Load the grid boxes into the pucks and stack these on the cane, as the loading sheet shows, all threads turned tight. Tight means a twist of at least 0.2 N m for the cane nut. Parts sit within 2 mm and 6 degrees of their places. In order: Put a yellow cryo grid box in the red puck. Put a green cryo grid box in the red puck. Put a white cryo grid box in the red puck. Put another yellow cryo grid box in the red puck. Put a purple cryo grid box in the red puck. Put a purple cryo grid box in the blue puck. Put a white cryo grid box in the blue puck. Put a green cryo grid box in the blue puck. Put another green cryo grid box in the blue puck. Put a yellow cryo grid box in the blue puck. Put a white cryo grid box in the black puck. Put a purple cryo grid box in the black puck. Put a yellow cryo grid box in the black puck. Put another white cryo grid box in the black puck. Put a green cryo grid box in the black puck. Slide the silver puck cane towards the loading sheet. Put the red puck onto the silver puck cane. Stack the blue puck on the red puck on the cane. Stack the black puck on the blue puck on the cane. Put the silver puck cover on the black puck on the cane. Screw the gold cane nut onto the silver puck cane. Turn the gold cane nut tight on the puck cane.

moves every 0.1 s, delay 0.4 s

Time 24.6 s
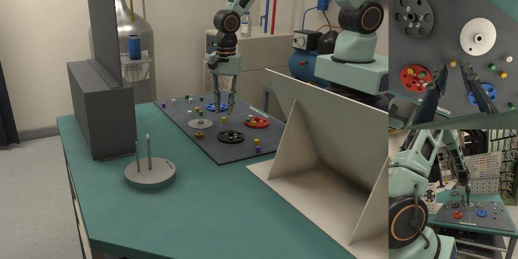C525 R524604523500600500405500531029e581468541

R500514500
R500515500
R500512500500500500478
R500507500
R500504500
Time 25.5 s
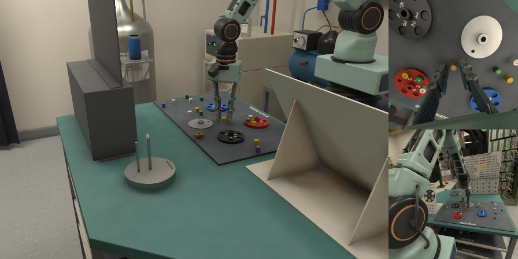C525 R524610523500600500405500531015e577472540

R500492500500501500500
R503483500500503500500
R514477501500508500500
R527477502500514500500
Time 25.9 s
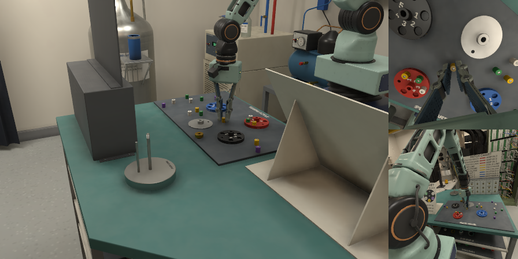C525 R524610523500600500405500531013e577472541

R539485503500516500500
R545494504500517500500
R547501505500517499500
R544503504499517499500
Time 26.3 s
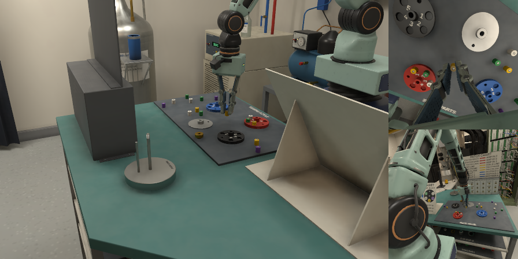C525 R528603523500600500408500539012e582467541

R531506503500517499500
R519507501500516499500
R509506500500510499500
hold
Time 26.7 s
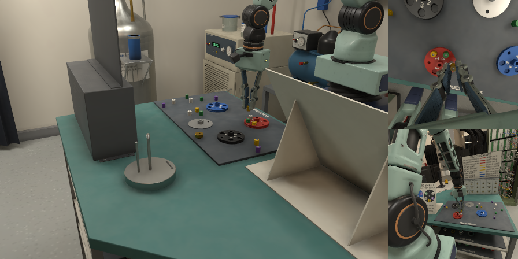C525 R550601525499600500423500564012e596457541

hold
hold
R499506500
R499511500
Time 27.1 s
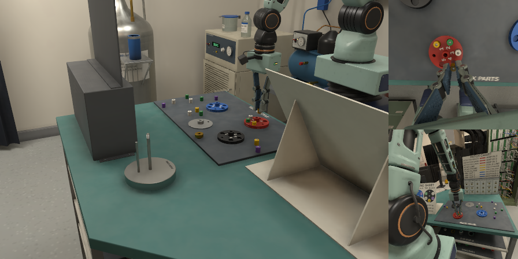C525 R555603526500600500434500575012e598457539

R499512500
R499511500
R500508500
R500505500500500501510
R500503500500500500508
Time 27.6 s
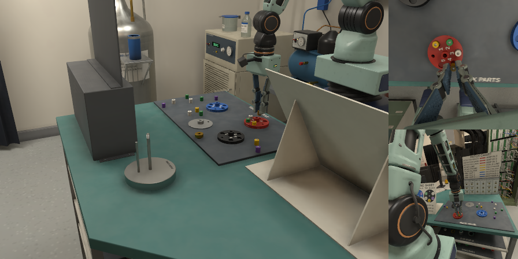C525 R555606526500600500434500575012e595459538

hold
hold
hold
hold
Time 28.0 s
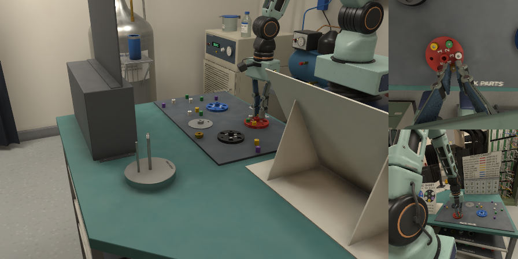C525 R555609526500600500433500575019e593460537

R500490501500501500500
R498480504500502500508
R489478518500505501500
R478483535500509500500
R472491545500511499500
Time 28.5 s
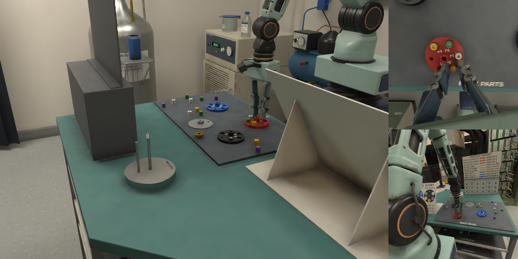C525 R555609526500600500434500575021e594459538

R472498547500510500500
R472500548500510500500
R471500549501510500500
R471500549501510500500
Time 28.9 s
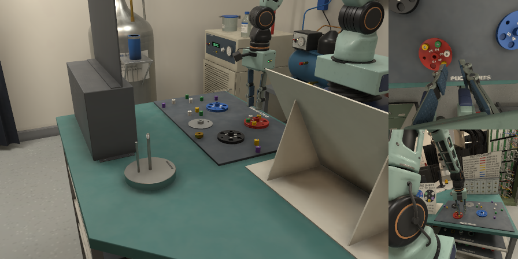C525 R550601534500600500440500580029e596457543

R471500548501511501500
R471501548500511501500e482514515
R473503545500510500500e481515514
R479507534501510500500
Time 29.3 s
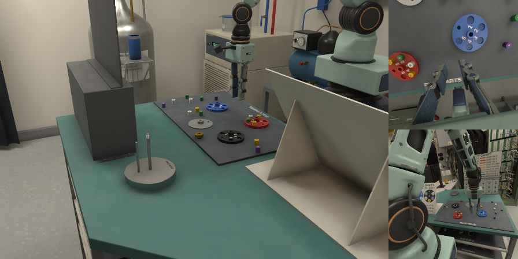C525 R535600557500600500454500589029e588461554

R487510522501510501500
R494507510501506501500
hold
hold
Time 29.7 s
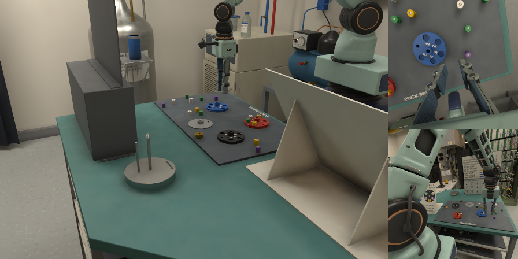C525 R523601577501600499469501595029e580467560

hold
R499507500
R498514501
R498516502
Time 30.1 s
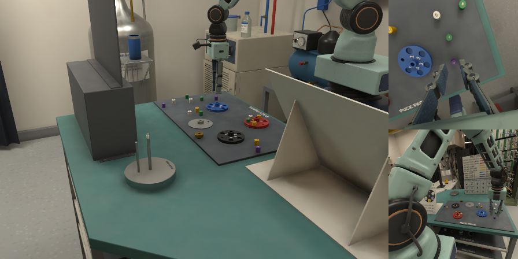C525 R521604581500600500476500597029e578469561

R499513501500500500479
R500507500
R500503500
hold
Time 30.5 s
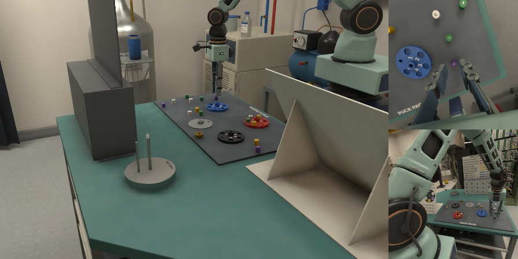C525 R521607581500600500476500597029e576471561

hold
hold
R500501500500500500495
hold
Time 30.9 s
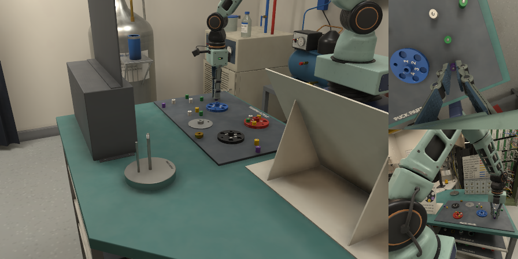C525 R520610581500600500476500597013e574473562

hold
R500491499500501500500
R502481497500502500500
R510475484500505500500
R519478470500508500500
R525486460500510500500
R528495454500510500500
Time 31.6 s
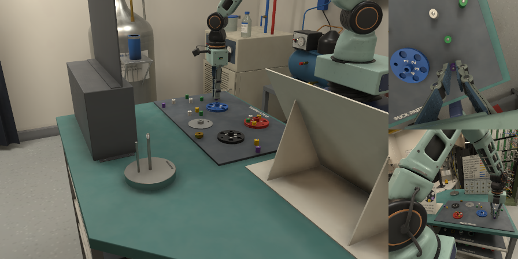C525 R520609581500600500477500597013e575472562

R528500454500510499500
R528500454499510499500
R529500454499510500500
R529500454499509500500
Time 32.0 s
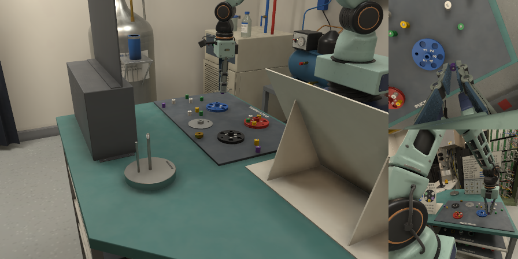C525 R529600567499600500489500599013e586462552

R529500453499510499500
R529501453500510499500
R528501454500510500500
R526502458499509500500
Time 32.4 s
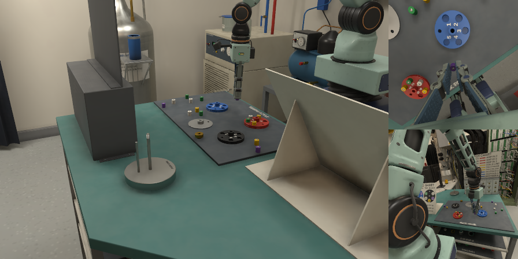C525 R542600548499600500504500600013e595458542

R520506468499510499500
R514508479499509499500
R506506490499505500500
hold
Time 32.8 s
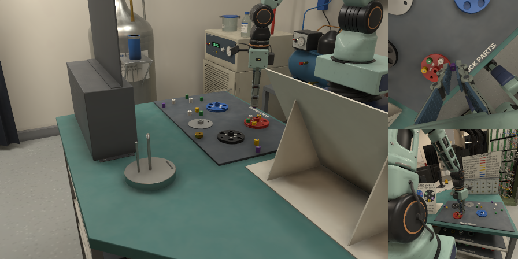C525 R554600528499600501519499598013e603456532

R500500500
hold
R500501500
R500506501
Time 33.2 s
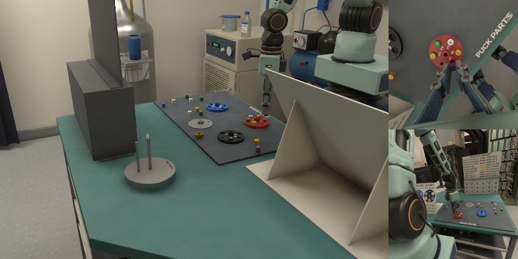C525 R559603520500600500529500596013e604457528

R499511501
R499513501
R500511500
R500508500
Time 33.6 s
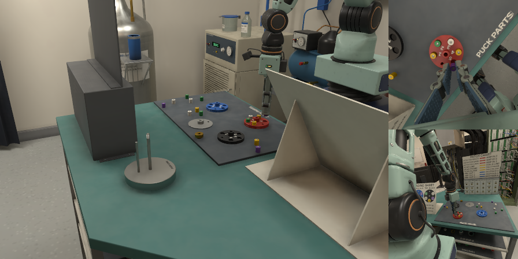C525 R559603520500600500529500596013e603457529

R500505500500500500510
R500503500500500500508
hold
hold
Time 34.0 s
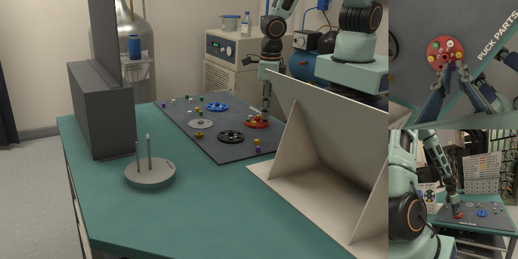C525 R559608520500600500529500596013e599460527

hold
hold
R500490500
R496481502500498500508
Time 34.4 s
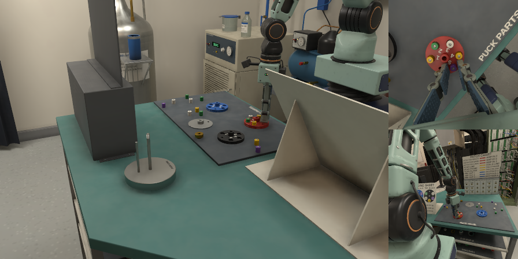C525 R559609520500600500529500596021e598460527

R481478509500495500500
R464483516500492500500
R453491521500490499500
R450497522501490499500
R450500522501490500500
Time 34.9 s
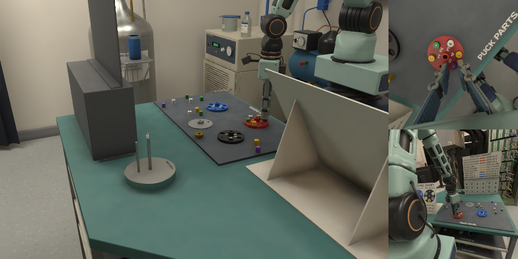C525 R558604521500600500526500596023e601458530

R450500522500490501500
R451500523500490501500
R450500523500490501500
R450500521500490501500
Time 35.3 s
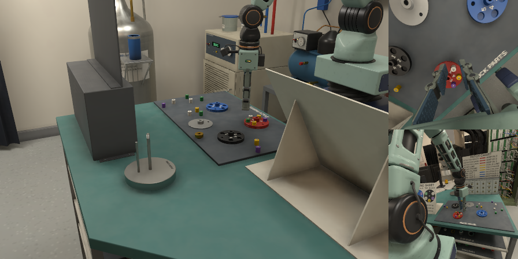C525 R540600528501600500514500599029e594461533

R449500522500490501500
R450500522500490501500
R451500522500490501500e473530511
R449500523500490501500e473534512
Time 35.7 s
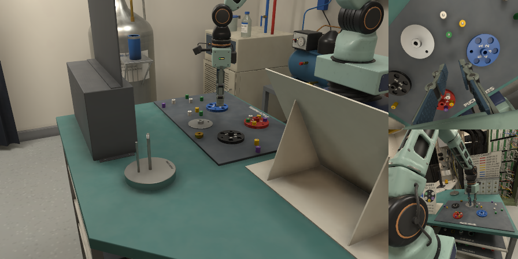C525 R516601539500600500497500600029e578471540

R450501521500490501500e474537516
R451501521500490501500
R453503520500490501500
R464507515500490501500
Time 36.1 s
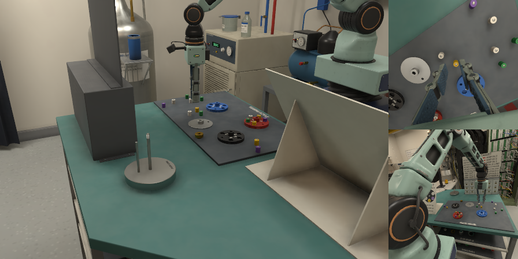C525 R496600547501600500484500599029e569481544

R476509509500491501500
R488506503500494502500
hold
hold
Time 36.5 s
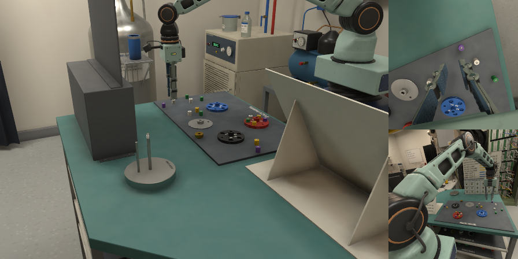C525 R476601557501600500469501595029e557500552

hold
hold
R499507502
R498514504
